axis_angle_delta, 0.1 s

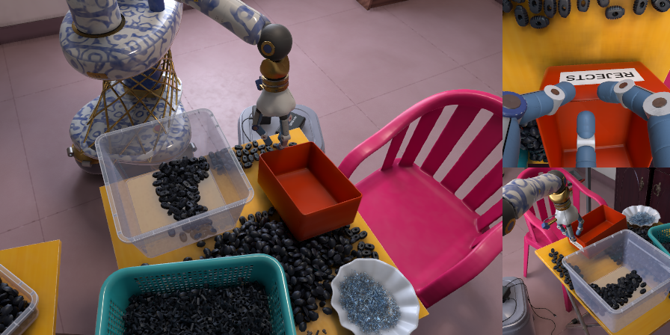R 434 586 119, 20 12 -97, -1 99 12, 24, tips 0 -20 147, 17 10 146, -18 10 146. Camera 1085 567 827, -62 -4 -79, -11 99 4

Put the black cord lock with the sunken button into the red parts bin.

position: -1.6 -2.3 0.0; rotation: -0.50 0.86 0.00 8.2; index: 0.0 0.0 0.0; middle: 0.0 0.0 0.0
